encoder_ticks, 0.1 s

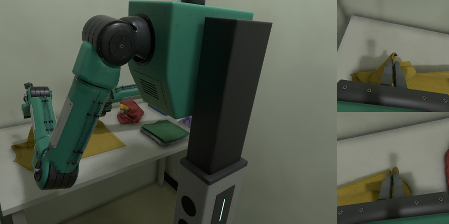R joints 50 7 -85 79 10 -74 82, 639 71 59, 66 0 -76, 0 -100 0, 4. L joints 5 21 -1 107 17 -69 8, 613 354 113, 66 0 -75, 0 -100 0, 4. Torso joints 750. Base. Camera -491 520 603, 70 -60 -38, -62 -78 9
2622,2122,1081,2950,2164,1206,2984,4,2101,2289,2035,3271,2245,1262,2138,4,750,0,0,2048

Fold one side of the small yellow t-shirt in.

2612,2127,1065,2966,2127,1201,3011,6,2046,2285,2044,3287,2233,1322,2136,6,750,0,0,2048
